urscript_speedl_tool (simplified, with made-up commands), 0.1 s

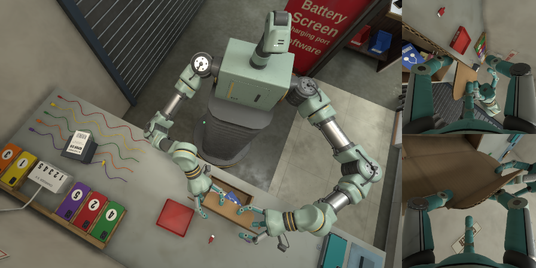R 58 764 -40, 40 53 -74, 46 -82 -33, 70, tips 0 -42 146, 37 22 147, -37 22 147. L 186 765 -104, -84 53 -12, -27 -59 -76, 70, tips 0 43 147, 37 -22 147, -37 -20 146. Base. Camera 1857, 3 95 32, 100 -3 0

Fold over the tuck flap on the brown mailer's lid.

right: speedl(in_tool([0.006, -0.020, 0.017, 0.30, -0.40, -0.32]), a=5)
right: rq_move(129)
right: set_thumb([0.000, 0.000, 0.000])
right: set_index([0.000, 0.000, 0.000])
right: set_middle([0.000, 0.000, 0.000])
left: speedl(in_tool([0.011, -0.019, 0.013, -0.18, 0.45, 0.31]), a=5)
left: rq_move(129)
left: set_thumb([0.000, 0.000, 0.000])
left: set_index([0.000, 0.000, 0.000])
left: set_middle([0.000, 0.000, 0.000])
set_base([0.000, 0.000, 0.00])
